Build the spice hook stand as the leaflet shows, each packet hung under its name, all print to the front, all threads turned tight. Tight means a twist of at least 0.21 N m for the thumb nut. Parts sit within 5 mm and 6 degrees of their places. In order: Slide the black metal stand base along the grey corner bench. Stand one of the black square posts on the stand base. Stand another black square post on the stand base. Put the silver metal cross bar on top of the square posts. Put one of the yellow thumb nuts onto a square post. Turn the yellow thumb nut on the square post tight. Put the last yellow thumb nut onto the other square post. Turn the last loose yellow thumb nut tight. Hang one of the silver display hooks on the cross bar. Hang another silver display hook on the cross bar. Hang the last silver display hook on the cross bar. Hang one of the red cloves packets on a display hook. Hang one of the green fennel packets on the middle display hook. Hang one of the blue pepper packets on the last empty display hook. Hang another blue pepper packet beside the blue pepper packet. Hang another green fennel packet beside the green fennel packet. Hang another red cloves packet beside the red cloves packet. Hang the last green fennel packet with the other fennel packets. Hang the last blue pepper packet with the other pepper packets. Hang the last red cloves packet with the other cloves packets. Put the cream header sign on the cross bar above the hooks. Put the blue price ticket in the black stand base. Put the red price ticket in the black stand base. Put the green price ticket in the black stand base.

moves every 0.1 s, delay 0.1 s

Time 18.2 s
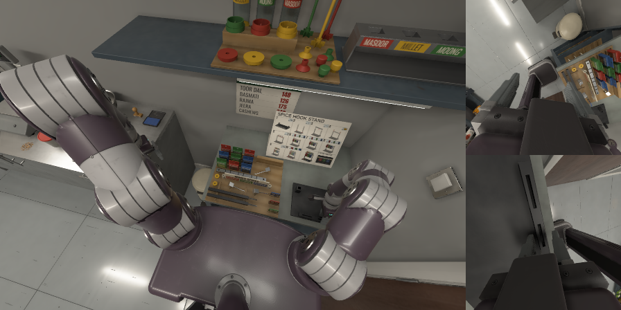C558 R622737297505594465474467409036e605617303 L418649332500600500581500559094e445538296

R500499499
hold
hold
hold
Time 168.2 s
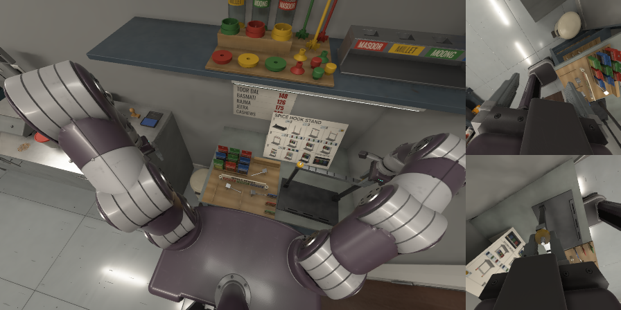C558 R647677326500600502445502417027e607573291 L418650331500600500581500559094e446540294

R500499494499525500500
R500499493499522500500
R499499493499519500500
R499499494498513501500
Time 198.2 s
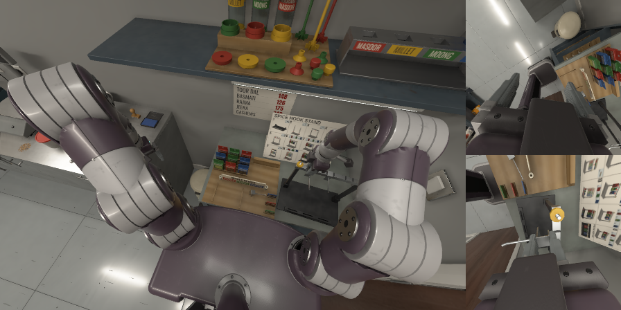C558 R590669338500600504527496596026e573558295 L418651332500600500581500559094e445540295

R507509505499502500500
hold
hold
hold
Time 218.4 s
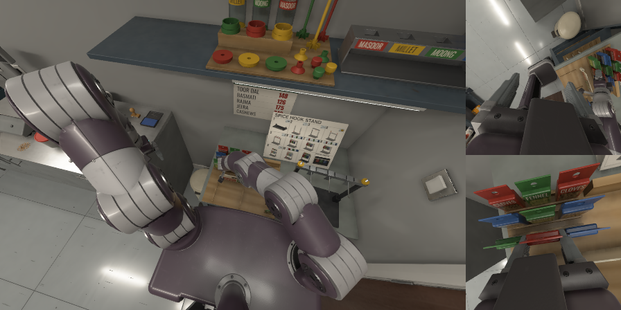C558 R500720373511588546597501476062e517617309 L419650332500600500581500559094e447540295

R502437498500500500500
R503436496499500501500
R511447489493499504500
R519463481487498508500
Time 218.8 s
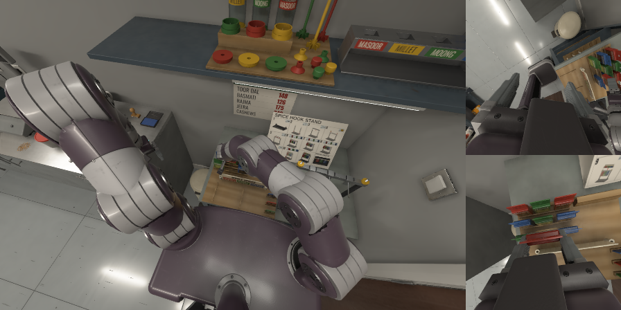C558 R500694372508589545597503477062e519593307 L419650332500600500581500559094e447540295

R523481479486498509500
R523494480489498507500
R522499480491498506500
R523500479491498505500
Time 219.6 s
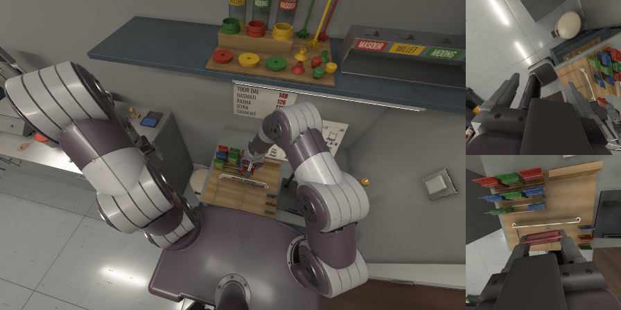C558 R526688350495598518598508484062e536569311 L419650332500600500581500559094e447540295

R555501459499497497500
R555501461502499498500
R556501462505501498500
R556500462508503498500
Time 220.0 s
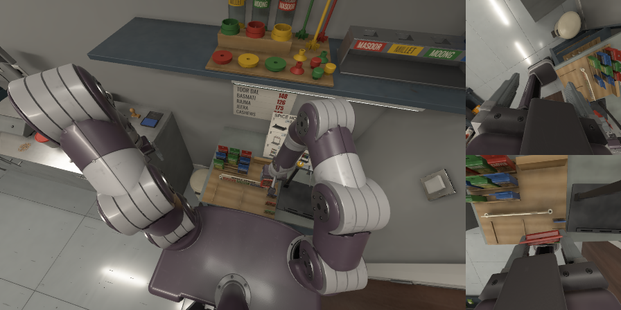C558 R549689333497598519599505488062e549565310 L418650332500600500581500559094e446541295

R555500462511507497500
R555500463513510496500
R555499468514511494500e552515487
R552499477513512493500e551517486
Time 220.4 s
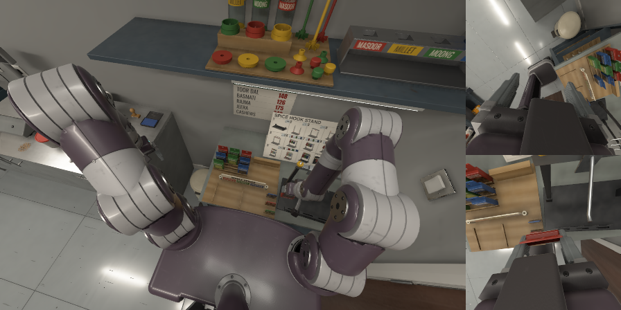C558 R572689318504593536597504478062e569566306 L418650332500600500581500559094e446541295

R539499494509509494500 Le499499501
R522499511504505496500
R509500512
R502500505501501500500
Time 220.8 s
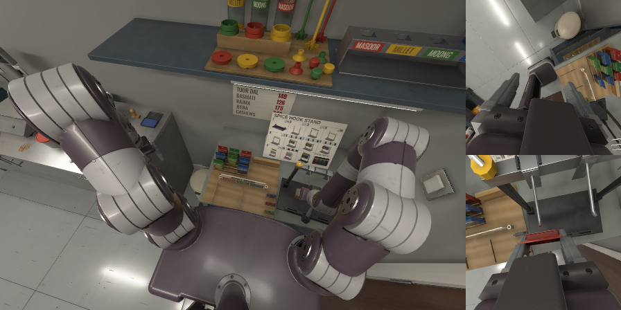C558 R586690318515588544595500468062e583571302 L418650332500600500581500559094e445541296

hold
hold
hold
R501499499
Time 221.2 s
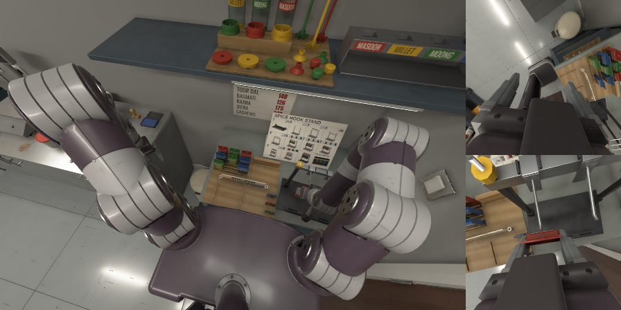C558 R587690318515588545595501468062e584571302 L418651332500600500581500559094e446541295

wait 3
R500499499
hold
hold
R502497503
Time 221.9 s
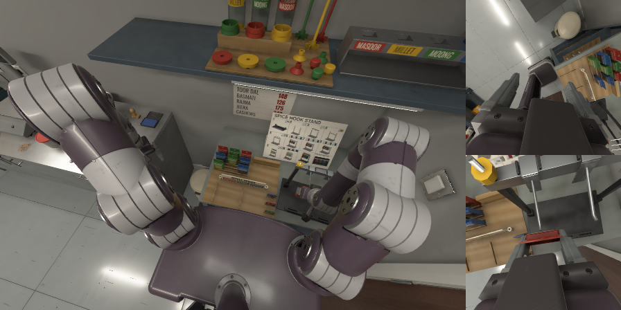C558 R587690318515588545595501468062e584571302 L418651332500600500581500559094e446541295

R504496507
R504499510
R505502512
R506502515
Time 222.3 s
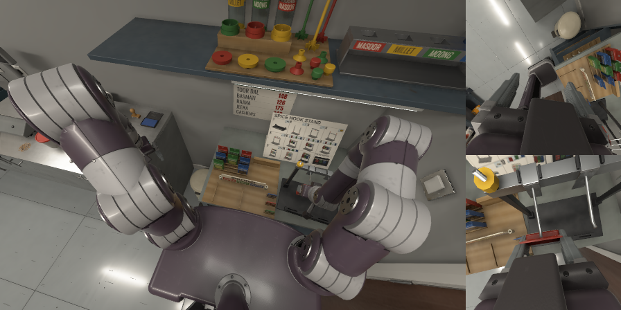C558 R588689321515588545595501468062e584570302 L418651332500600500581500559094e446541295

R506500517
R507498520
R508498522
R507500518
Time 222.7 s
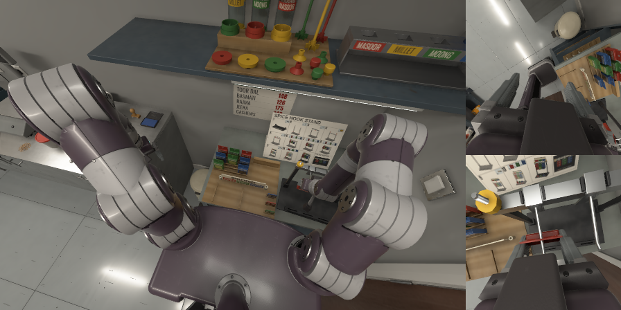C558 R591690329515588545595501468062e583570304 L418651332500600500581500559094e446541295

R505500513
R503499507
hold
hold
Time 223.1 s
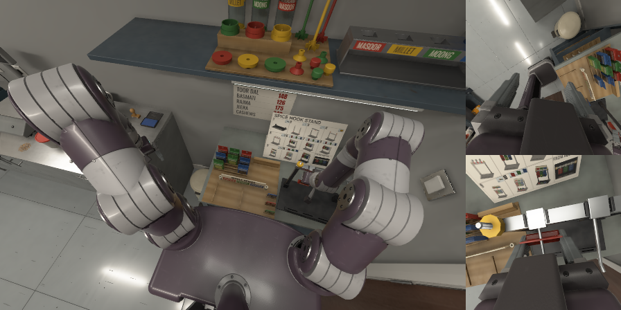C558 R593690336515588545595501468062e583570305 L418651332500600500581500559094e446541295

hold
hold
R500500499500500500510
R500500499500500500508
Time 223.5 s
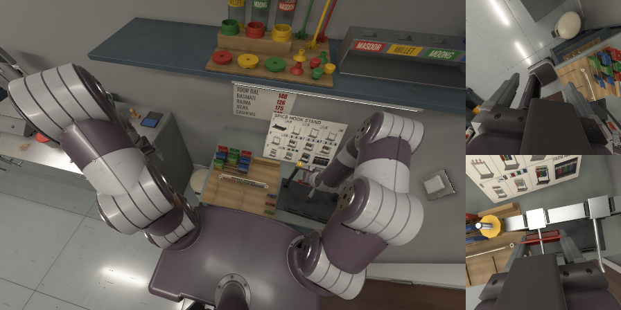C558 R593690336515588545595501468062e583570306 L418651332500600500581500559094e446541295

hold
hold
hold
hold
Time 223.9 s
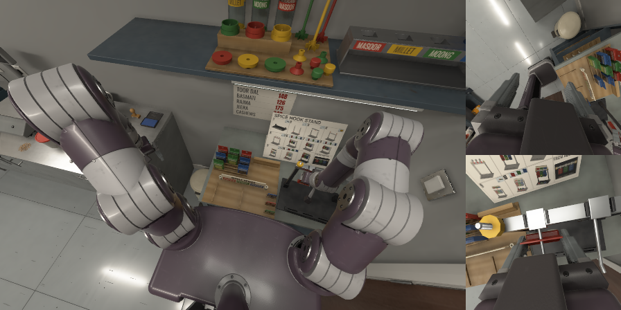C558 R593690336515588545595501468070e583570306 L418651332500600500581500559094e446541295

hold
hold
R500497498
R499490494
R497480489
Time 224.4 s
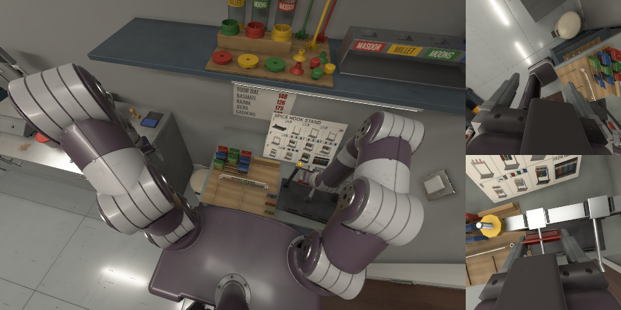C558 R593689335515588545595501468070e583570305 L418651332500600500581500559094e446541295

R494466482
R490458478499500500497
R477466482495499503500
R463481490489497506500
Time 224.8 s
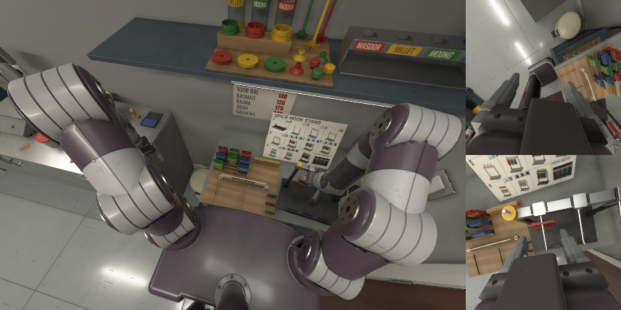C558 R589675328514589544595501467067e578557296 L418651332500600500581500559094e446541295

R452500501485496507500
R446514510483496507500
R444520517486496506500
R447521521490496504500
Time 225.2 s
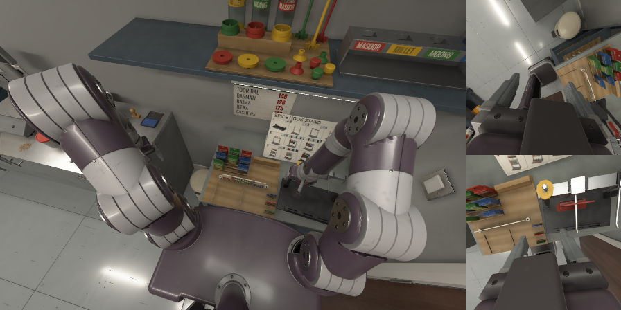C558 R568676330504597524596503472067e565552298 L418651332500600500581500559094e446541296

R451520522494497503500e469522520
R455518524498498502500e471522515 Le499499501
R455517529500498502500e471522518
R454518535502498502500e469525520
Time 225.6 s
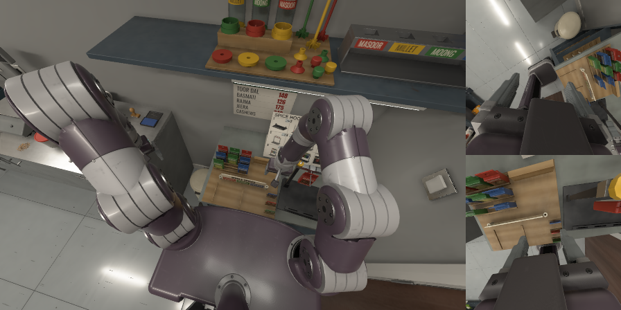C558 R549684340499599517597505476067e552561307 L418650332500600500581500559094e446540295

R454520539503498502500e471529518
R455520540504499503500
R456520540505500503500
R456520539506501503500
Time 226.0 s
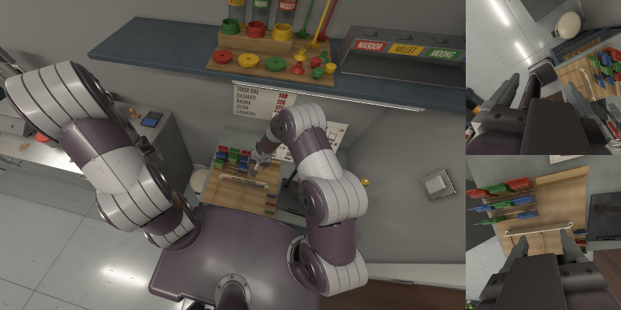C558 R530693357496598520597509477067e541573315 L418650332500600500581500559094e446540295

R459519538508501500500
R463517536510500496500
R466517535512501493500
R468518535514502491500
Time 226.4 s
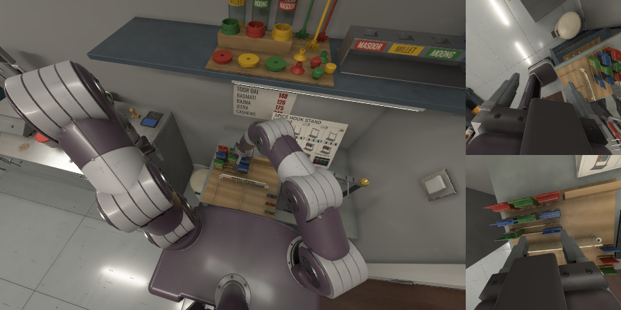C558 R512701374500595530597508478067e529588318 L419650332500600500581500559094e446540295

R473520532514502490500
R483521520510501493500
R493518508506500497500
R498510502
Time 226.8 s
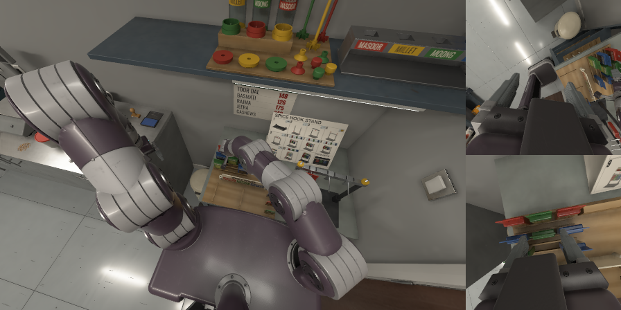C558 R503711385512589544597499476067e520608316 L419650332500600500581500559094e447540295

R500503500
hold
hold
hold
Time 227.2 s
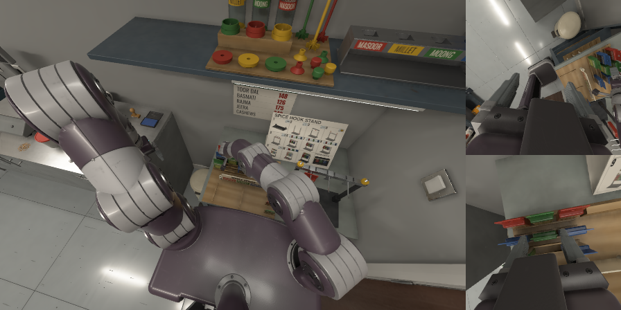C558 R502712385512588546597500476067e519612316 L419650332500600500581500559094e446540295

R501508499
R501516498501501501500
R501520498
R501521499
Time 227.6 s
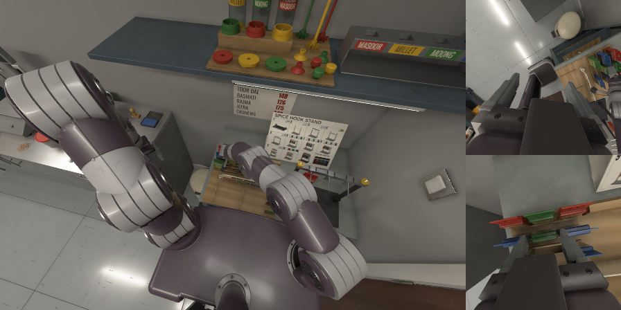C558 R503717385512588546597500475067e519616315 L419650332500600500581500559094e446540295

R501521499
R500518499
R500514498
R501508499501499500495
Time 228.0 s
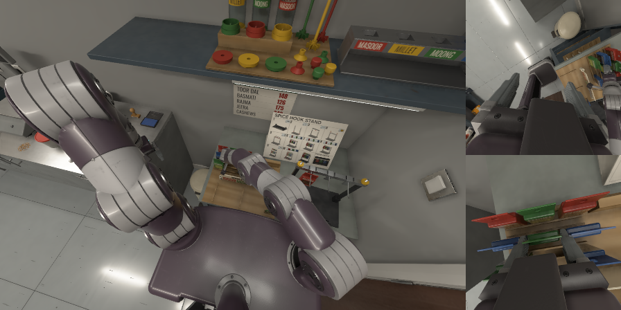C558 R502726385512588546597500475067e519626315 L419650332500600500581500559094e446540295

R501503499
R501500499500500500495
hold
hold
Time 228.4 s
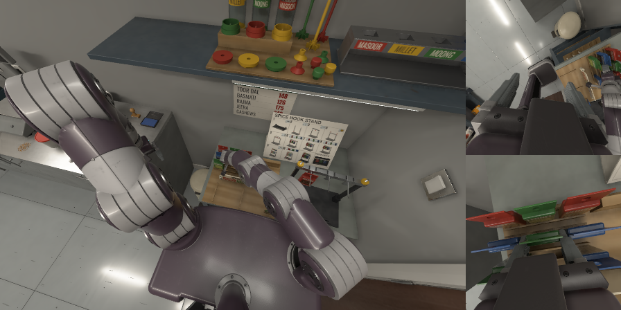C558 R503728386511588546597500475062e520629315 L419650332500600500581500559094e446540295

hold
R501498498
R501488498
R500475499
R501459498
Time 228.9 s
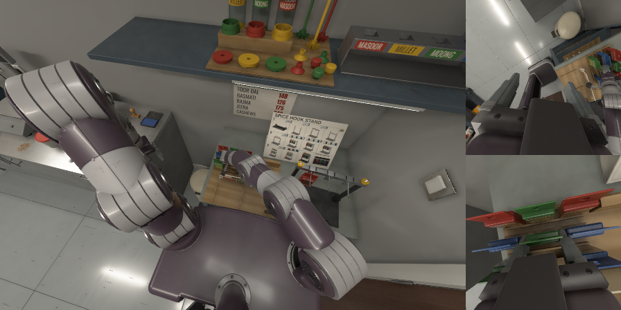C558 R503726385511588547597500476062e520627314 L419650332500600500581500559094e446540295

R501446498
R501439498
R503438496499500501500
R512445486495498503500
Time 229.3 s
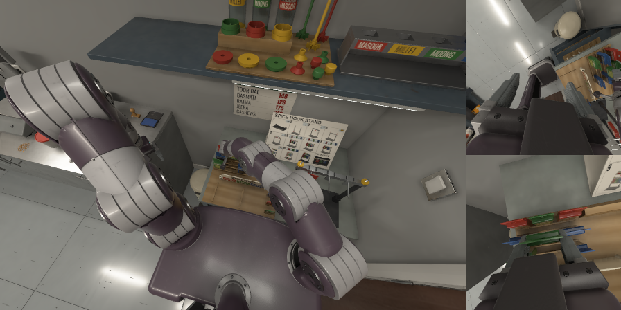C558 R503705385511588547597501476062e520606314 L419650332500600500581500559094e446540295

R522458473490497506500
R533477462486496508500
R540492454485495509500
R544499451487495506500
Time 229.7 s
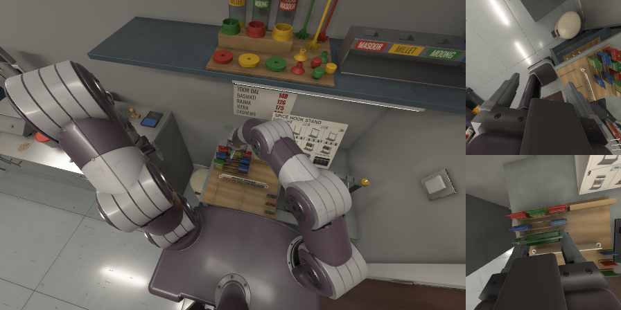C558 R511688375502593536598506480062e528581313 L419650332500600500581500559094e446540295

R545500452490496502500
R545501452492496499500
R546501451494496497500
R546500451495497496500
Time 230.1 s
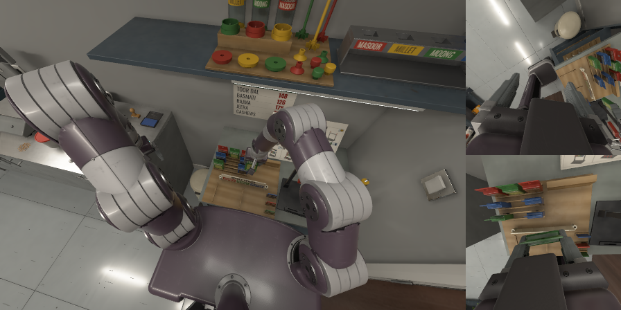C558 R529688355495598521599509486062e540570312 L418650332500600500581500559094e446540295

R547500452495498497500e526488496 Le500501500
R548501454495500497500
R550501456
R552500458498501498500
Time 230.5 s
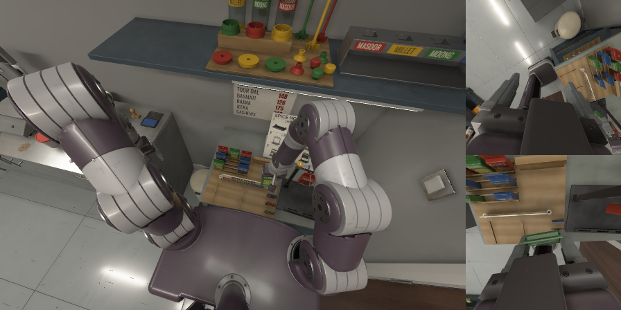C558 R549689335499599515599503488062e551565310 L418651332500600500581500559094e446540296

R553500460500503498500
R554500463503505498500
R555500466507507499500
R557500469512509498500
